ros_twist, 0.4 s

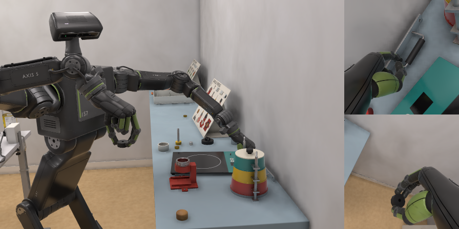R 488 -300 350, 1 -1 -100, 94 35 1, 21, tips 16 27 124, 24 63 126, 6 64 126, -11 43 56, -22 42 51. L 546 461 17, -5 0 -100, -98 -18 5, 0, tips 33 -78 94, 29 -111 121, 5 -40 64, -10 -38 58, -22 -37 55. Base. Camera 1086 -1016 664, -51 82 -26, 85 52 -3

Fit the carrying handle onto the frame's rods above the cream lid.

right_twist: {linear: {x: 0.000, y: 0.000, z: 0.000}, angular: {x: 0.00, y: 0.00, z: 0.00}}
right_gripper: {position: 0.007}
right_thumb: {thumb_x: 0.000, thumb_y: 0.000, thumb_z: 0.000}
right_index: {index_x: 0.000, index_y: 0.000, index_z: 0.000}
right_middle: {middle_x: 0.000, middle_y: 0.000, middle_z: 0.000}
right_ring: {ring_x: 0.000, ring_y: 0.000, ring_z: 0.000}
right_little: {little_x: 0.000, little_y: 0.000, little_z: 0.000}
left_twist: {linear: {x: -0.060, y: 0.066, z: 0.013}, angular: {x: 0.04, y: 0.19, z: 0.38}}
left_gripper: {position: 0.000}
left_thumb: {thumb_x: 0.000, thumb_y: 0.000, thumb_z: 0.000}
left_index: {index_x: -0.001, index_y: 0.003, index_z: 0.001}
left_middle: {middle_x: 0.000, middle_y: 0.000, middle_z: 0.000}
left_ring: {ring_x: 0.000, ring_y: 0.000, ring_z: 0.000}
left_little: {little_x: 0.000, little_y: 0.000, little_z: 0.000}
cmd_vel: {linear: {x: 0.000, y: 0.000}, angular: {z: 0.000}}
